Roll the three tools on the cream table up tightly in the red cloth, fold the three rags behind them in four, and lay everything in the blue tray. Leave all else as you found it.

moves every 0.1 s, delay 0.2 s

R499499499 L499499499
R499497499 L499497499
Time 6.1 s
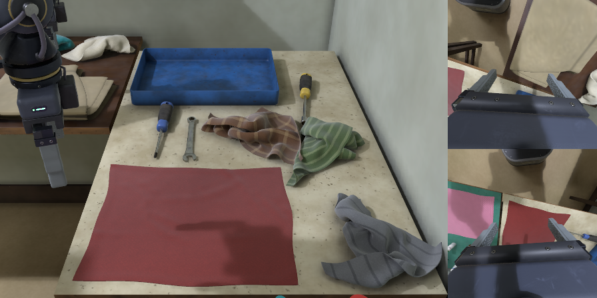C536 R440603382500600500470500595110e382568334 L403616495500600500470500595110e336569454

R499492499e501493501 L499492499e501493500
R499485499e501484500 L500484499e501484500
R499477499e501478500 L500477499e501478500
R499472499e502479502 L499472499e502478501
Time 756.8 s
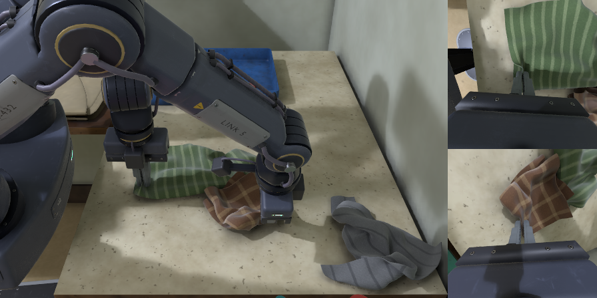C536 R521648397500594533500467594006e470539352 L461651424500599515600500499003e451530460

hold
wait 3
R499499501 L500500501
L500500502
hold
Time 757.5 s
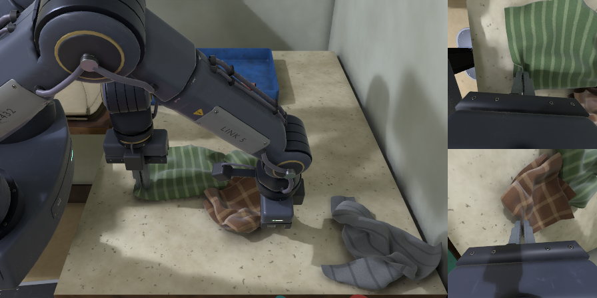C536 R521649396500594534501466594006e470539352 L461651423500599515600500499003e451530460

R499499501 L499499501
hold
hold
R499501501500500499528 L499499500501500500527
R499502501 L499498500
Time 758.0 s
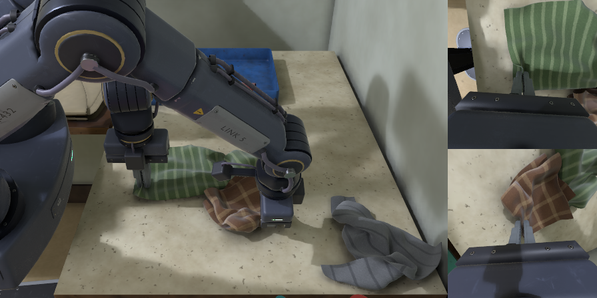C536 R521649396500594534501466594006e470539352 L461651424500599515600500499003e451530460

R499500500 L499496500
R499495499 L499494500
R499490497 L499491499
R499486496 L499487498
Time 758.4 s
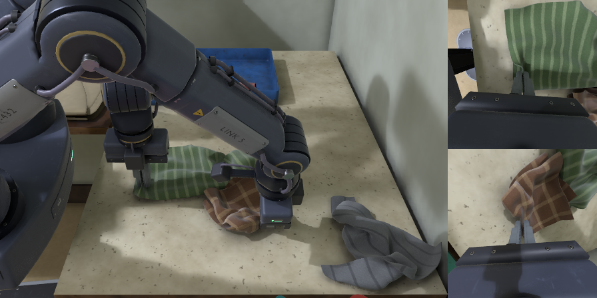C536 R521649396501594534500466594019e469539352 L461650424500599516600500500007e451529461

R499484495 L499485498
R499484495 L499485498
R499485496 L499486498
R499486496 L499486498
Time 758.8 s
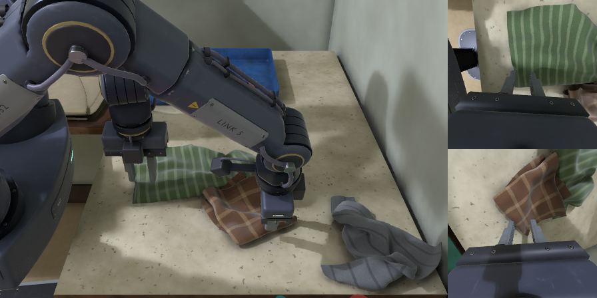C536 R521644395501594534500466594034e467536350 L461645423500599516600500499030e448526463

R499491497 L499490499
hold
R499499500
hold
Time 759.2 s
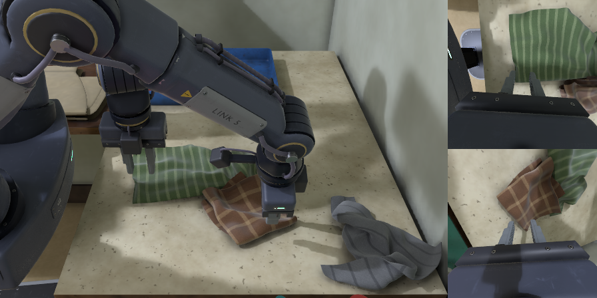C536 R521639393501594534500466594034e465534349 L461640422500599516600500500030e446525464

R499499501500500500512 L499500501499500500516
R499498503500499500500 L499499502499498499500
R499497505499497500500 L499499504499496499500
R499495509498494499500 L498497507499492499500
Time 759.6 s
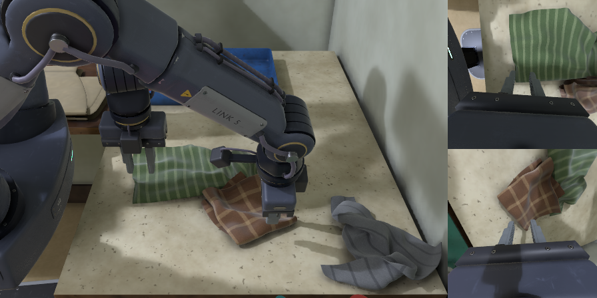C536 R521639393501594534500466594039e465534350 L461641422500599515600500500030e446525465

R500494513497491497500 L498497510498488499500
R500492517496489497500 L498496513497485499500
R499491519496487497500 L498495514496483499500
R499490520495487496500 L498494515496482499500
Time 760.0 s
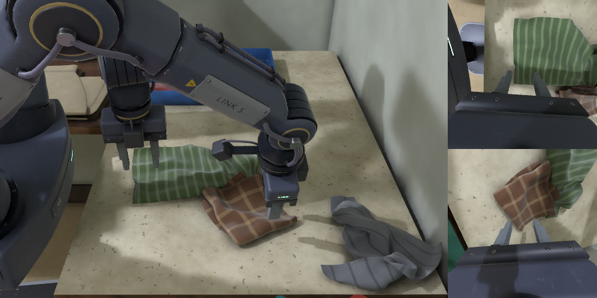C536 R521637398499595530488470595046e465533353 L460640426499599512599499515046e444523468

R500490519495487496500 L498495514497482498500
R500490520495486497500 L498495515497482498500
R500491519496486497500 L498495514497483499500
R500491520496487497500 L498495515496482499500
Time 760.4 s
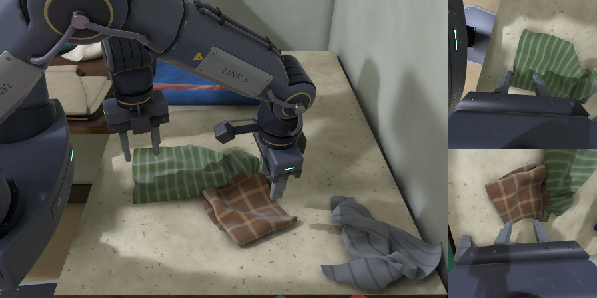C536 R522633406499597523469477592046e465533360 L460638432499600507592498540046e439519474

R500490520496487496500 L499495515496482498500
R499491521496486496500 L498496515497482498500
R499493522496486497500 L498497514498482499500
R498496524496487497500 L499498513498482500500
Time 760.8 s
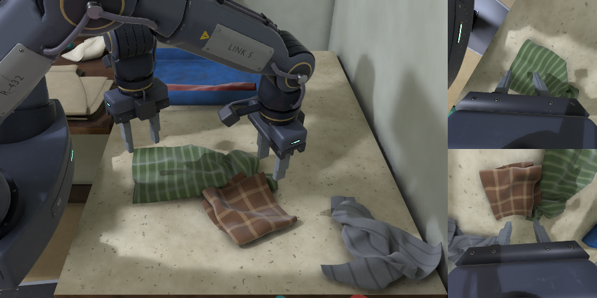C536 R522630414499598518451484586046e466532366 L460636438500600501578499562046e433516479

R497498526497487497500 L499499513499482500500
R495500528498486498500 L498501513500482499500
R495501529498486498500 L498502512500481499500
R495501531497486498500 L499503512500481500500
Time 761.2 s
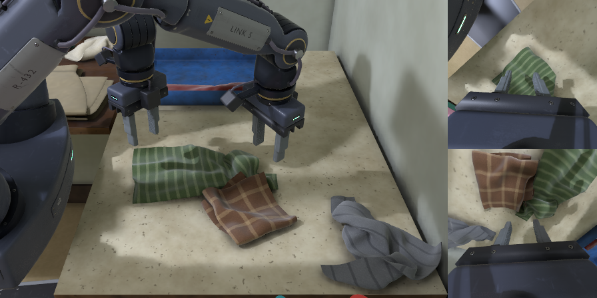C536 R521629425500599513435490575046e467534374 L459636443500600500560500580046e430515481

R495501531497486498500 L499503512500482500500
R495501531498486498500 L498503513500482500500
R495501529498487498500 L498502512500482500500
R495501530498486497500 L499502512500481500500
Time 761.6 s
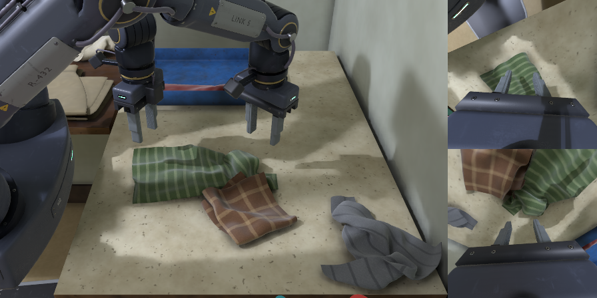C536 R520630437500600509421494561046e468538383 L459637449500600500537500593046e428514482

R496502529498486497500 L499502512500482500500
R496501527498487498500 L499502511500483500500
R496501524498489498500 L499502509500486500500
R497500516499493499500 L499501506500490500500
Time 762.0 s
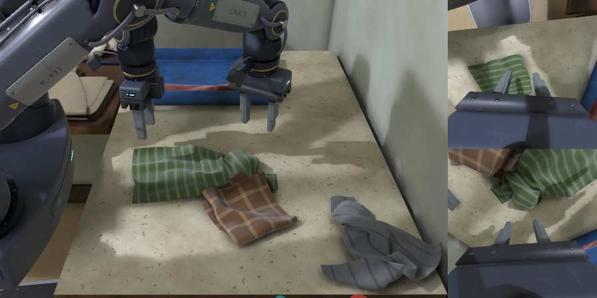C536 R518630450502600506410499544046e468543392 L459638454500600499512501599046e427514482

R498500510500495499500 L498501504500494500500
R499499503 L499500502500497500500
L499500500
hold
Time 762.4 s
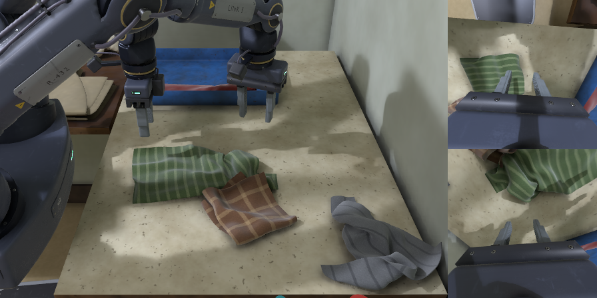C536 R517631455503600505407500537046e468545396 L459639456500600499501501600046e426514483

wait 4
R500499499 L499499498
hold
hold
R499500499
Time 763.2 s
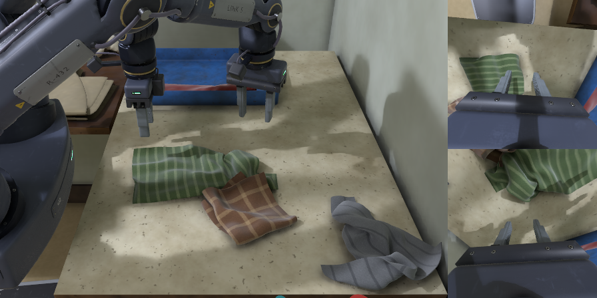C536 R518631455503600505407500537046e468545396 L459639455500600499501501600046e426514482

hold
R499500499500499500500
R499499500499498500500
R498500501499494500500
R497500502500490500500
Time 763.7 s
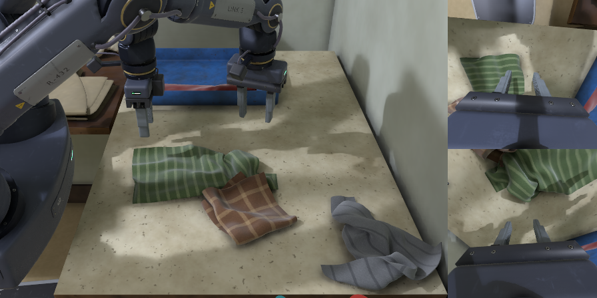C536 R518631455502600505407501536046e468545396 L459639455500600499501501600046e426514482

R497501502500487500500
R497501503499485500500
R497502504499483500500
R497501504499482500500
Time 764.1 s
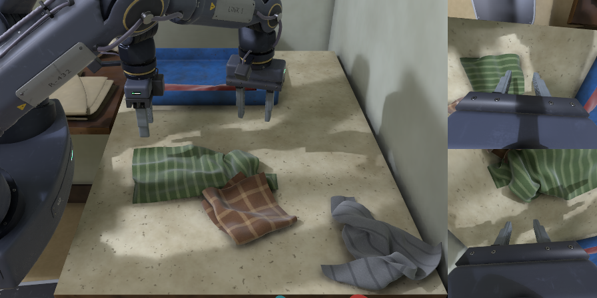C536 R517632456501600504402501519046e469547396 L459639455500600499501501600046e426514482

R496502504499482500500
R496502504499483500500
R497502504499483500500
R497501503499482500500
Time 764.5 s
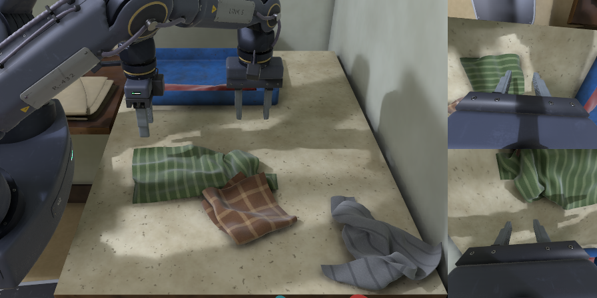C536 R516633458500600503400501494046e469549398 L459639455500600499501501600046e426514482

R497502503499482499500
R497502504499483499500
R496501504499483500500
R496501504499483500500
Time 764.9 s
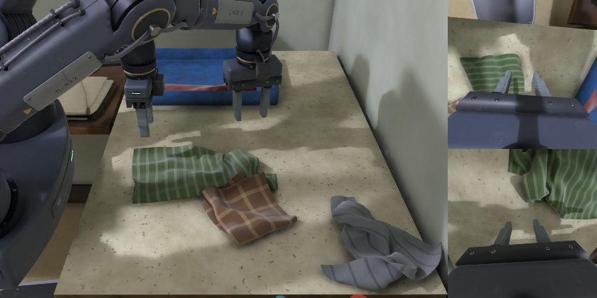C536 R515634460500600501405501470046e470551399 L459639455500600499501501600046e426514482

R497502503499483500500
R496502503500482500500
R496502502500482500500
R495501501500482500500
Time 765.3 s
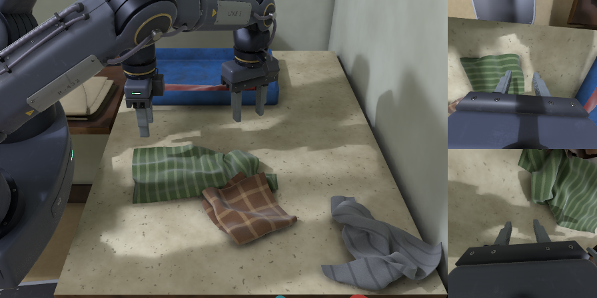C536 R514635461500600500415500447046e470553400 L459639455500600499501501600046e426514482

R495502500500482500500
R494502500500481500500
R494502499500482500500
R494502499500482500500
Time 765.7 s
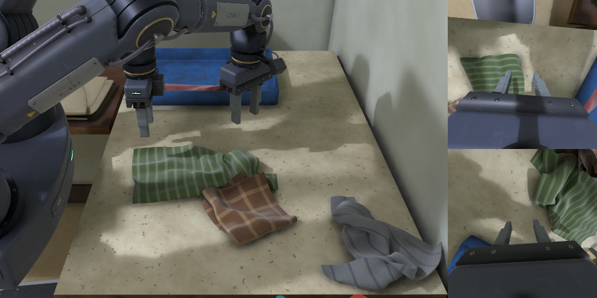C536 R512636462500600500432500427046e471553400 L459639455500600499501501600046e426514482

R495502499500482500500
R494502500500481500500
R494502499500482500500
R494502499500482500500
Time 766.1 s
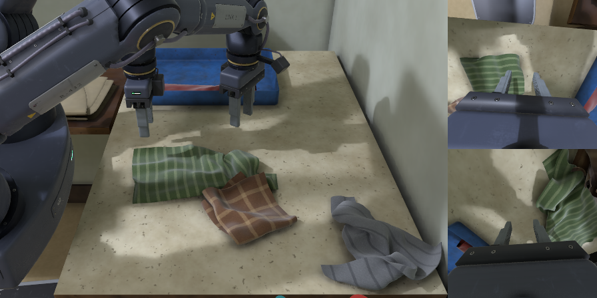C536 R510637462500600500454499411046e471553399 L459639455500600499501501600046e426514482

R494502499500482500500
R495502499500484500500
R496502499501488500500
R497501500501492500500
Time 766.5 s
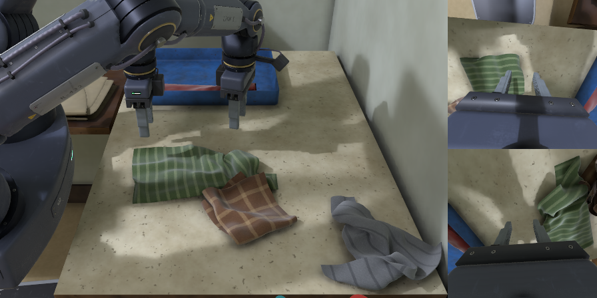C536 R508638462500600499477499403046e472553398 L459639455500600499501501600046e426514482

R498500500500495500500
hold
R499499499
hold
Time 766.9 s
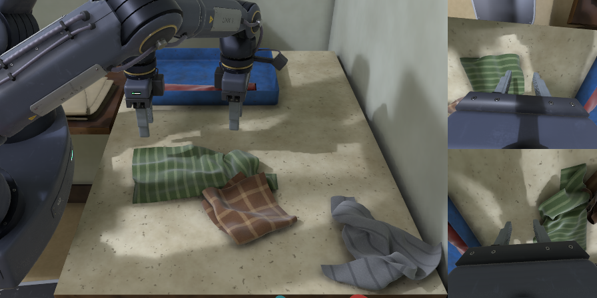C536 R507639462500600500486499401046e472554397 L459639455500600499501501600046e426514482

hold
R500500498500499500500e502503497 L499500499
R500500496500497500500e503503495 L499501498501499500500
R500501493500493500500 L498503497
R500500491500490499500 L498504496500498500500
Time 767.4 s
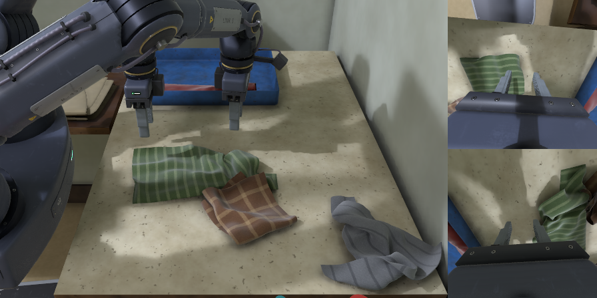C536 R507639461499600499487499401046e473554396 L459639455500600499501501600046e427514482

R501501488501487499500 L497505495500498500500
R501502487501486500500 L497505495500498500500
R502502486500485500500 L496505495500498500500
R502502486500485500500 L496506495500497500500
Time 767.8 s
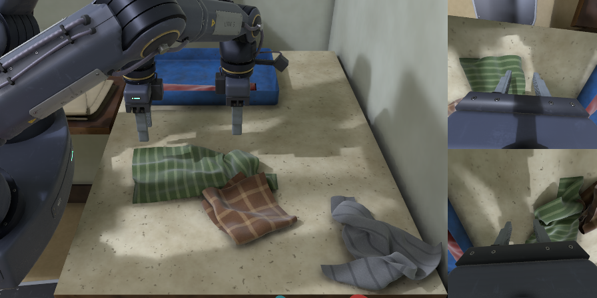C536 R508640457500600500504500400046e474553392 L458641454500600500498500600046e429514480

R501502487500485500500 L497506494
R501502486500485500500 L497506494501498500500
R501503488500486500500 L497506495501498500500
R501505488500488500500 L496507496500498500500
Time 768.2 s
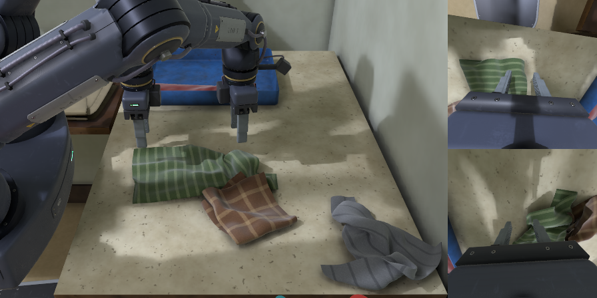C536 R509641452500600500526500403046e475553387 L457644452500600500495500600046e431515476

R501509491500490500500 L497508496500498500500
R501512493500493500500 L498509497
R500515496500496500500 L498510498500499500500
R500515497500498500500 L498510498e511506494
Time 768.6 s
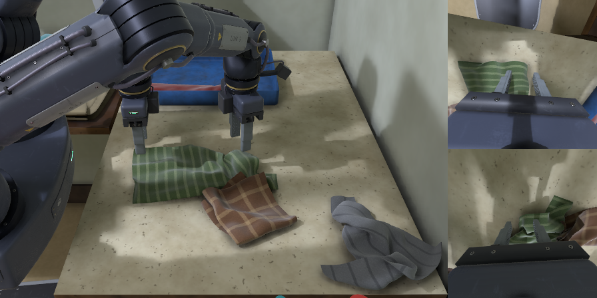C536 R510644448500600500539500408046e477554384 L456647450500600500492499600046e435517472

R500514498500498500500 L498509498500499500500e511506494
R500513498 L499508499e509505494
R500509498 L499506499e506504495
R499505499 L499503499e504503497
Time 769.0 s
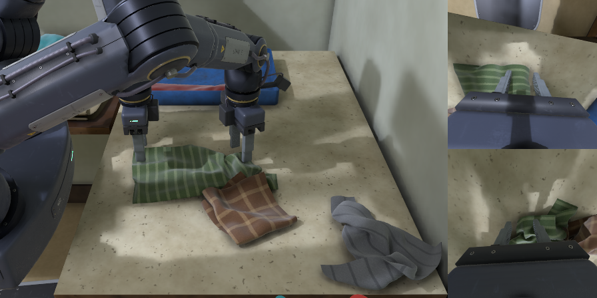C536 R510651447500600500542500409046e478557384 L456651450499600500491500600046e439519469

R499502500 Le502501499
L499500500
hold
R499499499
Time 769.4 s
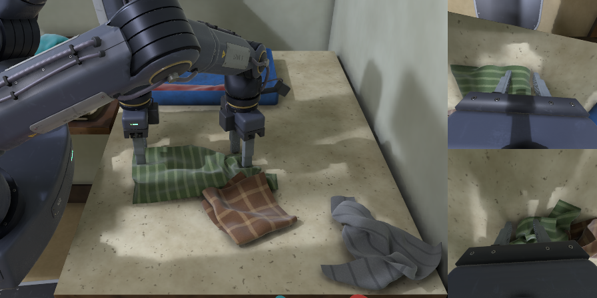C536 R510652447500600500542500409046e478558385 L456652450500600500491500600046e440519469

hold
R499500499 L499501500
R499501500
R499502500 L499502499
L499502499
L500502499
R499501499
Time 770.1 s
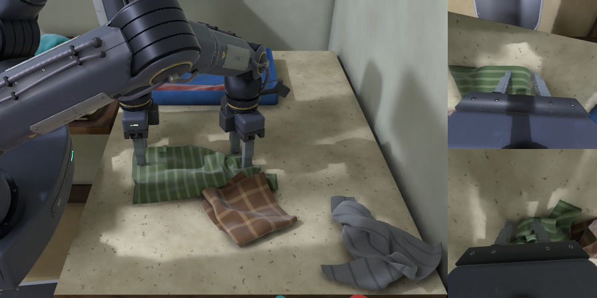C536 R510653447500600500542500409046e479558385 L456653450500600500491500600045e440520468

L499502500
hold
R500501500
hold
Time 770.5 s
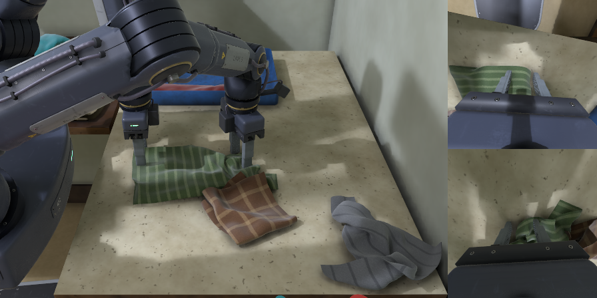C536 R510653447500600500542500409046e479558385 L456653450500600500491500600046e440520468

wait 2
R499501499501499500493 L499501500501499500493
hold
R499501499500500500500
R499501500500500500504 L500501500501500500504
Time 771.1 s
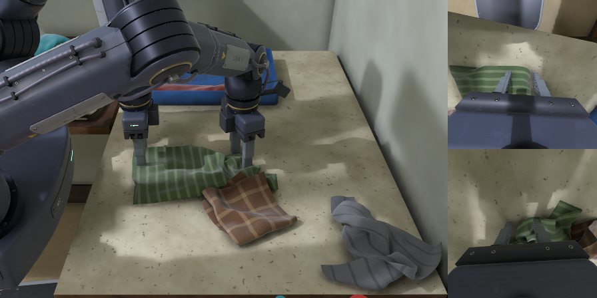C536 R510653447500600500542500409046e479559385 L456653450500600500490500600046e440520468

R498501500500500500493 L499501500501500500493
hold
L499502500
R499501500500500500504 L499502500500501500504
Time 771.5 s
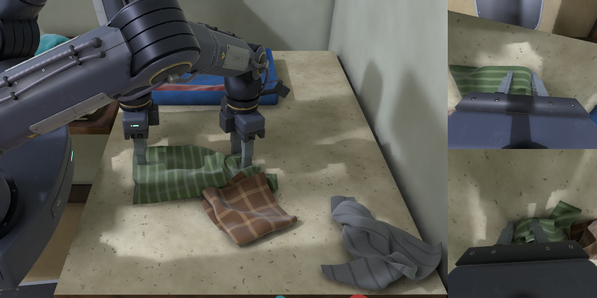C536 R510653447501600500542500409040e478558385 L456653449500600500490500600039e440520468

R499501500501500500497 L499501501501500500497
L499501501501500500500
R499502499
R499502500500500501500 L499502500500500500497
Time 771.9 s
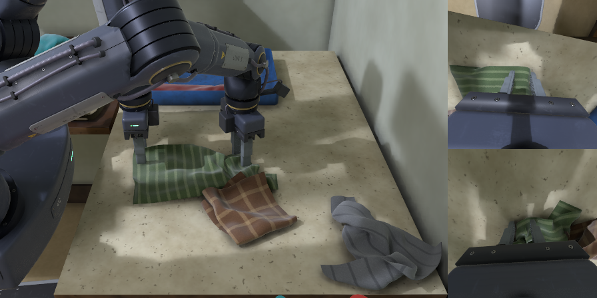C536 R510653447501600500542500409033e479558385 L456653449500600500490500600032e440520468

hold
hold
hold
R498502499500500500504 L499501500
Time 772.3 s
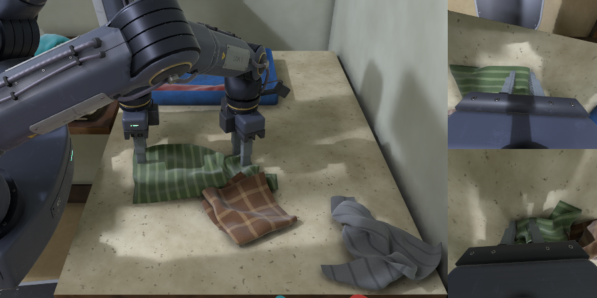C536 R510653447500600500542500409029e479559385 L456653449500600500490500600030e440520468

hold
hold
hold
hold
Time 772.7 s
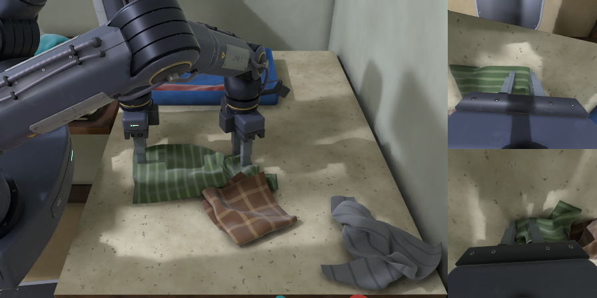C536 R510653447501600500542499409031e478558385 L456653449500600500490500600030e440520468

R499501499501500500497
hold
hold
R499502500500500501500
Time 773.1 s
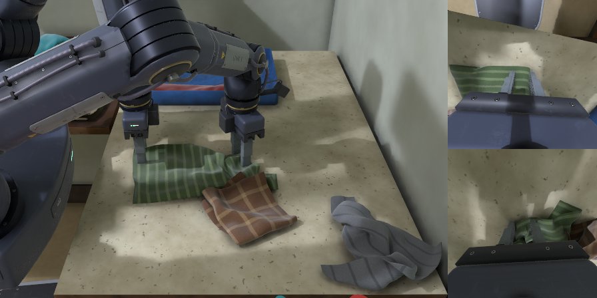C536 R510653447501600500542500409030e479558385 L456653449500600500490500600030e440520468

hold
hold
hold
R498502500500500500493 L499501500501500500493
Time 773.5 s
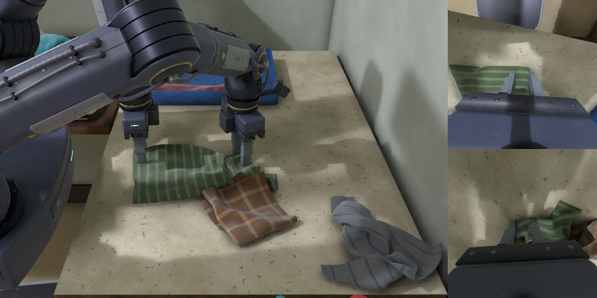C536 R510653447500600500542500409030e479559385 L456653449500600500490500600030e440520468

hold
L499502500
R499501500501500500493 L499502500500500500493
L499502500500500500493
R499502500500500500493 L499501501501500500493
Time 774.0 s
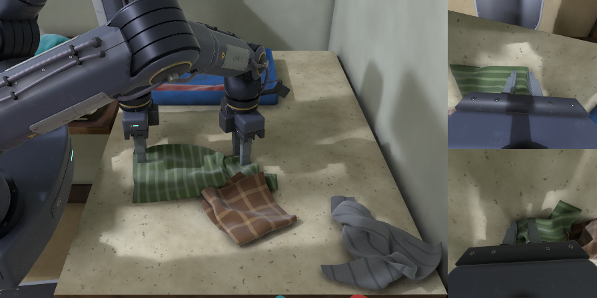C536 R510653447501600500542499409018e478558385 L456653449500600500490500600020e440520468

L499501501501500500493
R498502500500500501496 L499502501501501500495
L499502500500500500497
R498502499500500500497 L499502500500500500497
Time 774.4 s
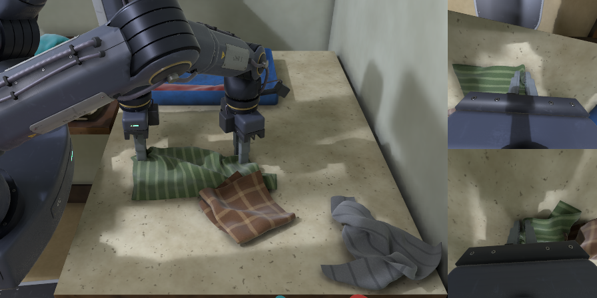C536 R510653447501600500542499409005e478559385 L456653449500600500490500600006e440520468

hold
L499501501
hold
L499501500501500500497
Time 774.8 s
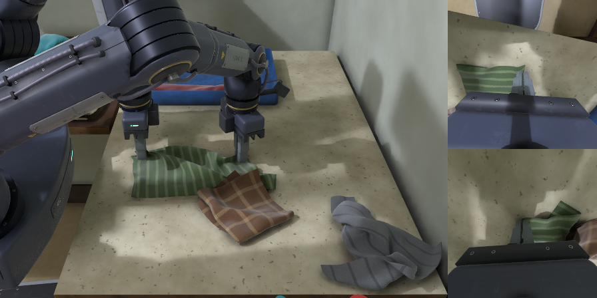C536 R510653447501600500542499409003e478558385 L456653449500600500490500600002e440520468

R499501500500500501504 L499502500
hold
R499502499 L499501500500500500504
hold
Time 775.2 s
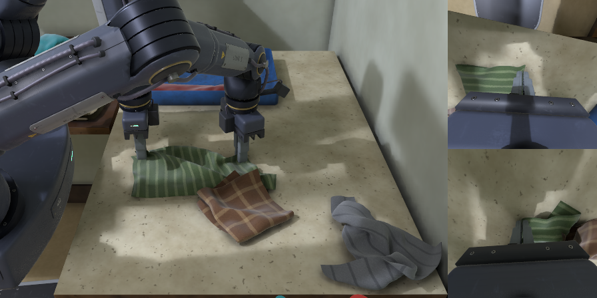C536 R510653447500600500542500409003e479559385 L456653450500600501490499600002e440520467

L499502500
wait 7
R499500499 L499499499
R500498498500501500500 L499497498
R501493496500503500500 L499491495500501500500
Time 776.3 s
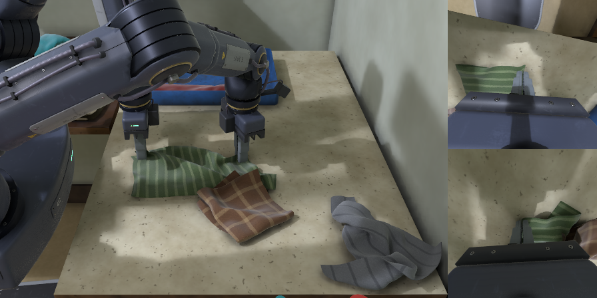C536 R510653447500600500542500409003e479559385 L456653450500600500490500600002e440520468

R503488495501504500500 L499485493
R503484495501505500500 L498481492
R504482494500506500500 L499479490500501500500
R505482493500506500500 L499479489
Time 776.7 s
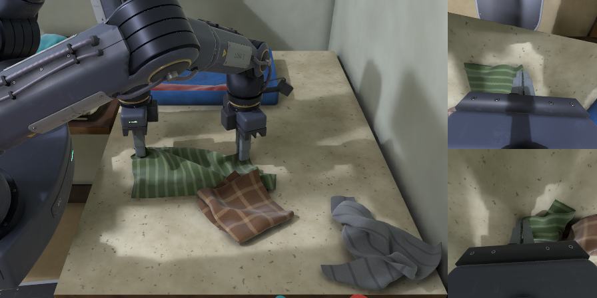C536 R511649445500600501537501407003e478556383 L456648447500600500491500600002e436517470

R506483492500506500500 L499479488500501500500
R506485492500506500500 L499481488
R505486492500506500500 L499482487
R505486491500506500500 L499482485
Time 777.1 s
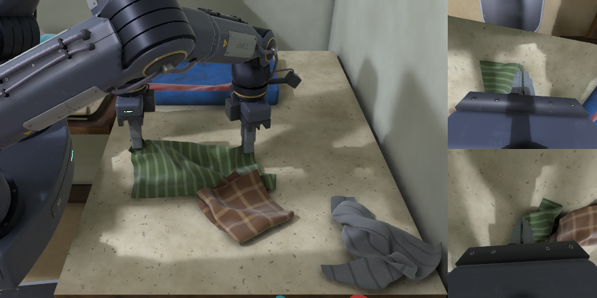C536 R514642443500600501529501404003e477553380 L456640443500600501492499600002e429513472

R506487490500505500500 L498482484
R506488490499505500500 L499483484
R506487490499505500500 L499484485
R506488490500505500500 L499485485
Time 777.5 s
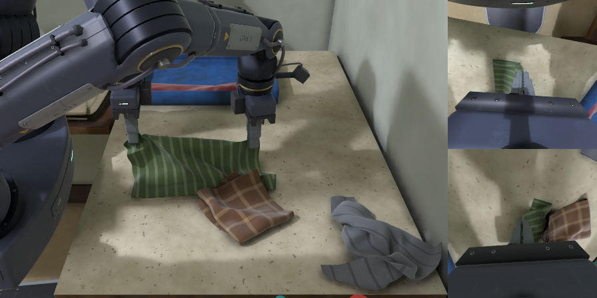C536 R516637439500600500522500402003e476550378 L455632436500600501492499600002e425511473

R506488489500505500500 L499485484
R505488487500505499500 L499487482
R505488486500505499500 L499488481
R505490485500504500500 L498490481
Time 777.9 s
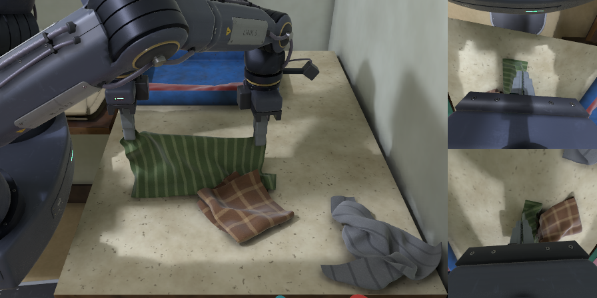C536 R519632434500600500515500401003e475547374 L455626430500600500492500600002e422510472

R506491484500504500500 L499490479
R505492486500503500500 L499492482
R504492487500503500500 L498493484
R503494491 L498495489
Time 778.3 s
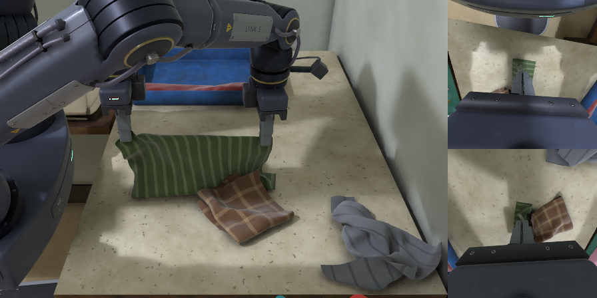C536 R521628428500600500509500400003e474545370 L455622421500600501492499600002e422510468

R502496494500501499500 L498497493
R501498498500501499500 L498499497
hold
R501499500
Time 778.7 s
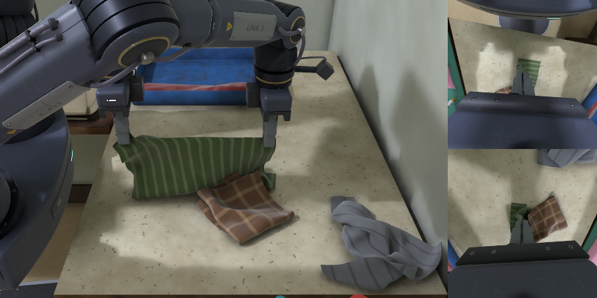C536 R522627425500600500507500400003e474544368 L456621419500600501492500600002e422510467

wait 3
R501500500 L497500499
R500500499501500499500 L498501498
R500502496502500499500 L498503496502501500500
R500503494504500499500 L499505494503501500500
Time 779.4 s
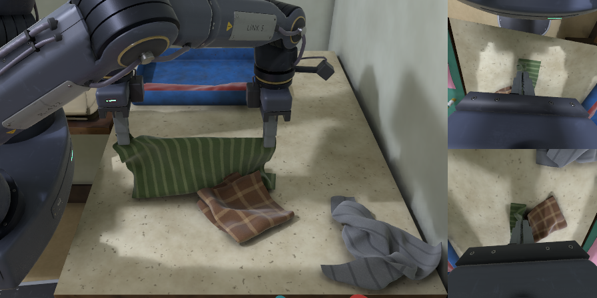C536 R522627425499600500507500400003e474544368 L455621418500600500492500600002e423510466

R500505493504500499500 L499507492504501500500
R500505492505500499500 L499508491504500501500
R500506491504500499500 L499509490504500501500
R500506490504500499500 L499509490504500500500
